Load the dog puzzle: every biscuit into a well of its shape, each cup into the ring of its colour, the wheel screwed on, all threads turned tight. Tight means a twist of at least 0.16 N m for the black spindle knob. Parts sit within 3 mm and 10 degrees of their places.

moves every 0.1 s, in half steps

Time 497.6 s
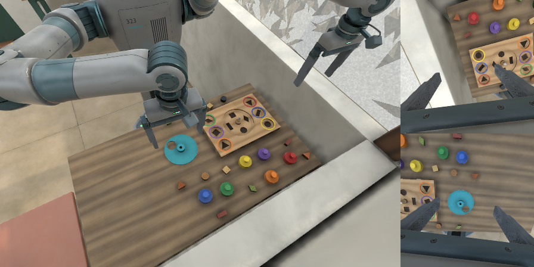C560 R489629323500600500407500463128e405574327 L607623381500600500407500463128e524538391

R498496501 L498496501
R498494501 L497494502
R498484501e503492498 L497484502e504494495
R498472504e503480498 L498472504e504480495
R498456504e503464498 L499456503e505464497
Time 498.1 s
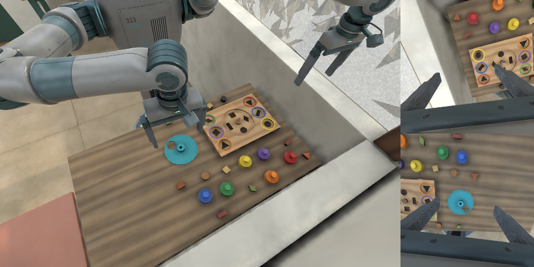C560 R489628322500600500407500463128e405572327 L607622381500600500407500463128e524537391

R498444504e503452501 L499444503e505456497
R498430501e504444502 L498430501e503450498
R498432501e506444501 L498430501e503448498
R498432501e504446499 L497432502e503448498
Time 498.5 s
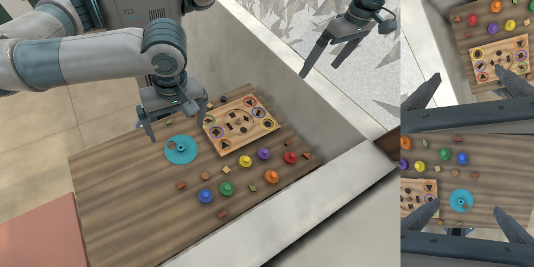C560 R489618323500600500407500463128e405563327 L607612381500600500407500463128e524528391

R499440503e504450499 L498440501e504450495
R499440503e503450498 L498442501e504450495
R499442503e503448498 L498442501e504450495
R497440502e502448499 L499440503e504448495
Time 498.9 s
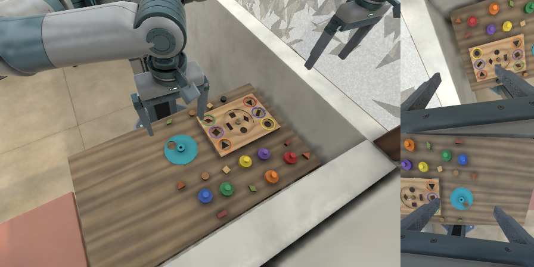C560 R489609323500600500407500463128e405554327 L607603381500600500407500463128e524519391

R497440502e502446499 L498438504e505448497
R497440502e502448499 L498438504e505448497
R499440503e504448499 L498440504e505450497
R499440503e504448499 L498440501e504450495
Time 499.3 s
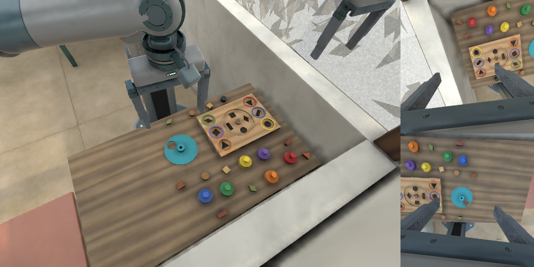C560 R489601323500600500407500463128e405545327 L607595381500600500407500463128e524510391

R499440503e504448499 L498440501e504450495
R498440501e503448498 L498440501e504450495
R497440502e503448498 L497440502e504450495
R497444502e503450498 L497444502e504450495
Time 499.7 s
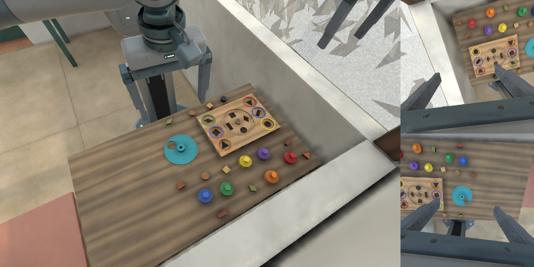C560 R489592323500600500407500463128e405536327 L607586381500600500407500463128e524501391

R497452502e502454496 L498452504e506452494
R498464501e502466496 L499464503e506466494
hold
R499490503
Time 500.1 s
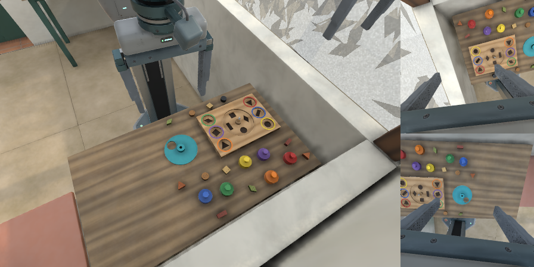C560 R489585323500600500407500463128e405529327 L607579381500600500407500463128e524494391

L498494501
hold
hold
hold
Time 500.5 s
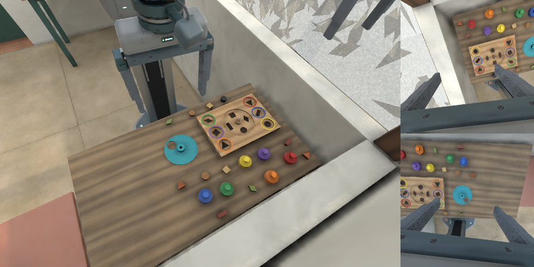C560 R489585323500600500407500463128e405529327 L607578381500600500407500463128e524494391

B503505500
B509516500
B515528500
B518533500
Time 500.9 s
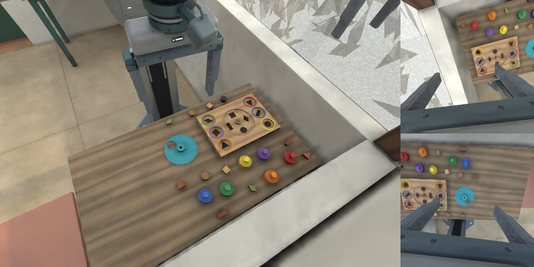C560 R496584321501600500407501463128e412529326 L614577379501600500407501463128e531494390

B515528501
B508515501
R484492506
hold
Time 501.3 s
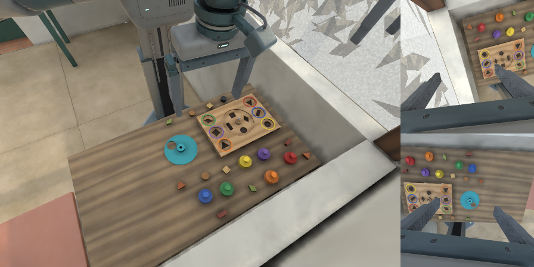C560 R507585321499600500407499463128e421529325 L625580379499600500407499463128e539493389

hold
hold
hold
hold
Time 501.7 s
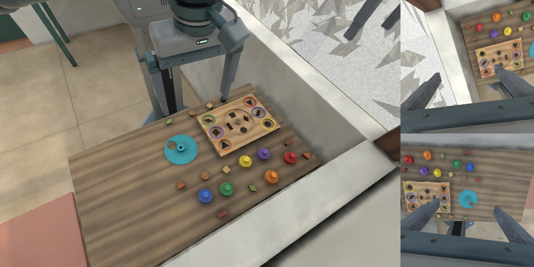C560 R502584321501600500407501463128e420529325 L620577379501600500407501463128e538494389

hold
hold
hold
hold
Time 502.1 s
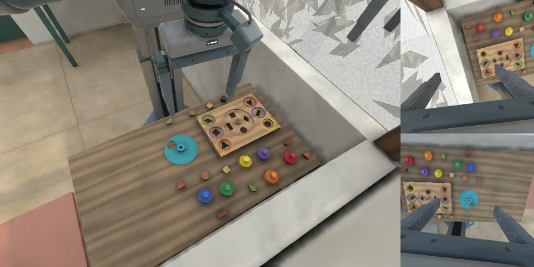C560 R505584321500600500407500463128e421529325 L622578379500600500407500463128e539493389

hold
hold
hold
L504520495500498500460
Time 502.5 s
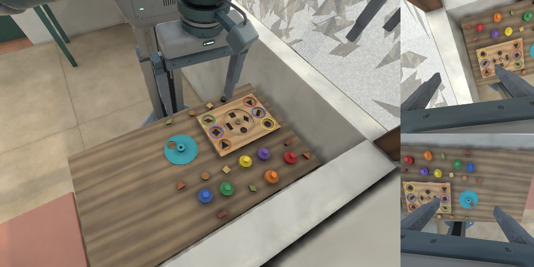C560 R505585321500600500407500463128e420529325 L622579379500600500407500463127e539494389

R498496504 L501544487500496500460
L503584472500494500460
L505620458500490500460e530574455
L511648449500488500474e537590451
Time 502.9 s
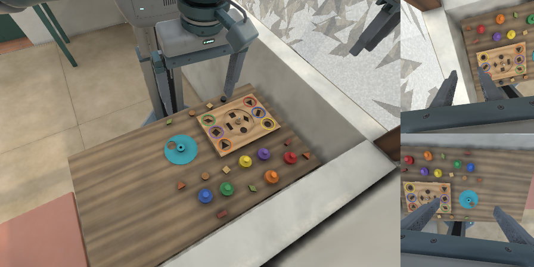C560 R504584321500600500407500463128e420529325 L623592374500600500409500460048e541500385

L514660445500488500500e540600452
L514662445499488498500e540608452
L512662446497486499500e539614454
L510662447497486499500e538618460
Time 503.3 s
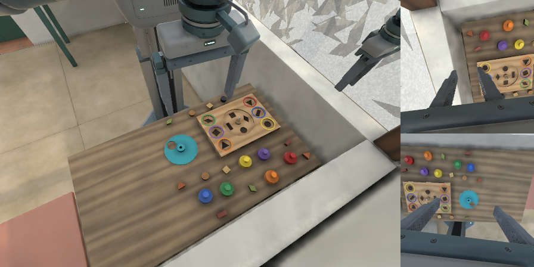C560 R505585321500600500407500463128e420529325 L625616366499600501411500454048e547515378

L512662446499486498500e543622467
L511662444499488498500e543630471
L513662443499488498500
L511662444497488499500
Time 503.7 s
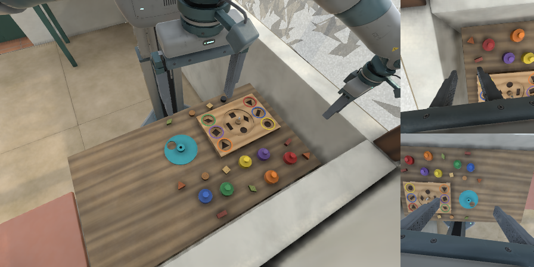C560 R504584321500600500407500463128e420529325 L628642357499600501415500448048e553535373

L512662446497486499500e534656489
Re504504499 L512662446497486499500e534668497
L510664447499488498500e537674509
L510662447499488498500e546668525
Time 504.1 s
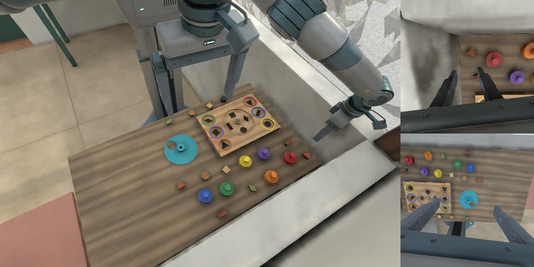C560 R504584321500600500407500463128e420529325 L630669348499600501419500441048e559559371

L510656450499488498500
L506630459496490498500
L504596473496492498500
L500554486
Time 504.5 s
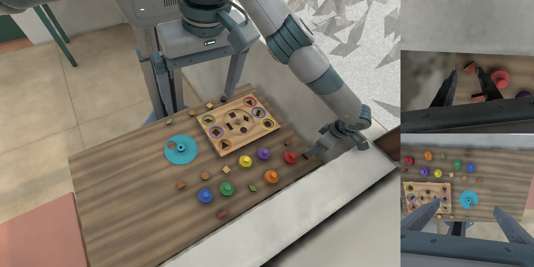C560 R505584321500600500407500463128e420529325 L632693341499600501423500436048e566581377

L498522494497498499500
hold
hold
hold
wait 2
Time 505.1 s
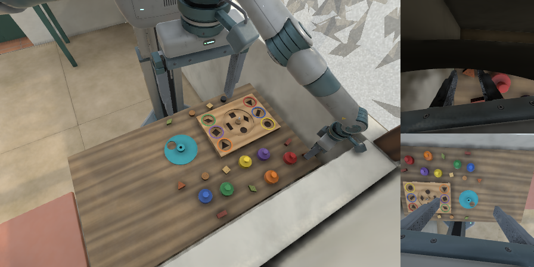C560 R504584321500600500407500463128e420529325 L632695340499600500423500436048e568585378

L497494502
L495490503
hold
L495490503
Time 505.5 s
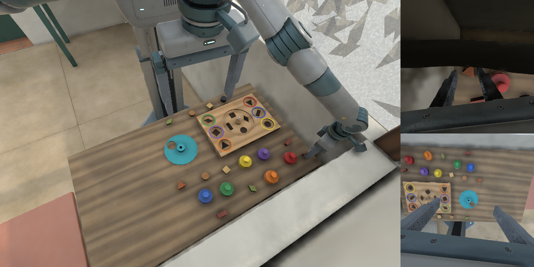C560 R504584321500600500407500463128e420529325 L631695340500600500423500436048e567584378

hold
hold
hold
L496512505500502500500
L494524506
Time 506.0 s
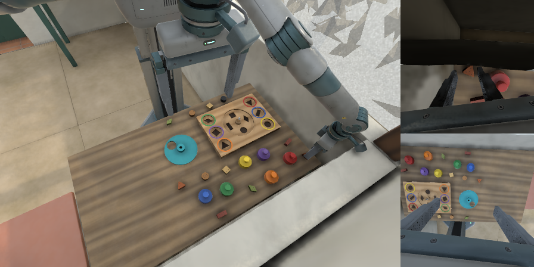C560 R504584321500600500407500463128e420529325 L631695340500600500423500436048e567584378

L496528508
L496518505499502498500
hold
L497500502
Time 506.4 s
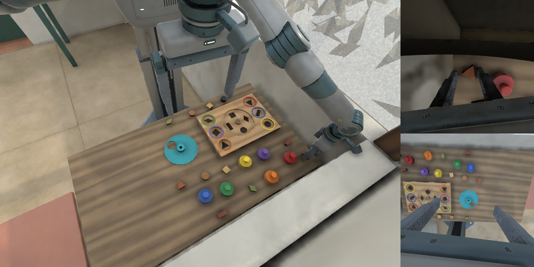C560 R505584321500600500407500463128e420529325 L631699341500600500422500437048e567587379

hold
hold
hold
L498496504500500500480
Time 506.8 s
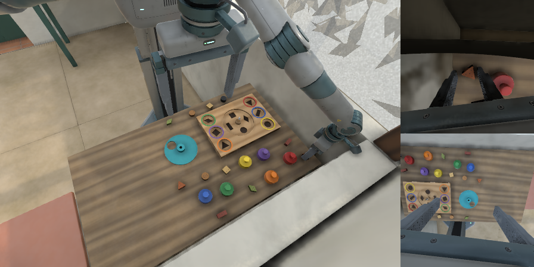C560 R504584321500600500407500463128e420529325 L631699340500600500422500437048e567587379

hold
hold
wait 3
L487482513500498500500
L474470530500496500500
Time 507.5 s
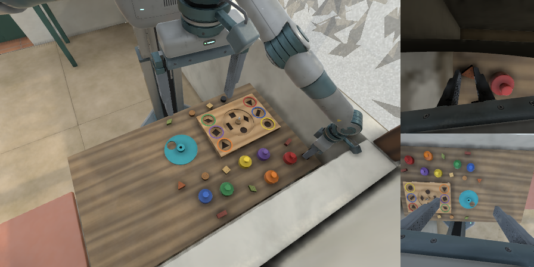C560 R504584321500600500407500463128e420529325 L631699341500600500422500437031e567587379

L456460553500492500500e434454460
L440458576500490500500
L427458595502488499500
L413460614502484499500
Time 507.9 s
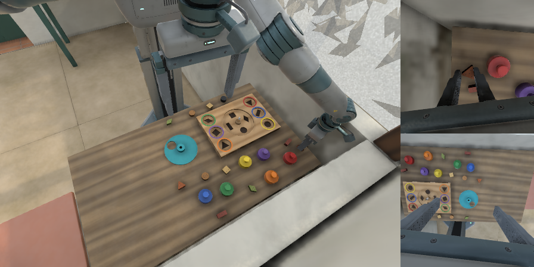C560 R504584321500600500407500463128e420528325 L623693351500600499425500433031e555577371

L401464629502482499500
L394468639503482501500
L390472644501482502500
L388476645501482502500
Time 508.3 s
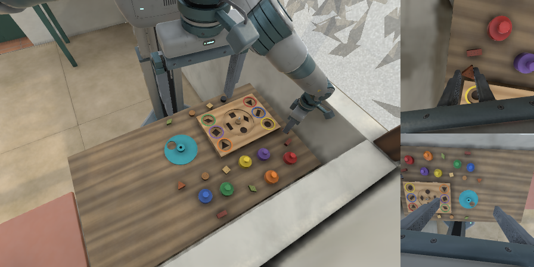C560 R504584321500600500407500463128e420528325 L607689371501600499432500426031e542565366

L389480647501482502500
L389488647503480501500e462480494
L390494644503480501500e472496497
L390504644503480501500e472516497
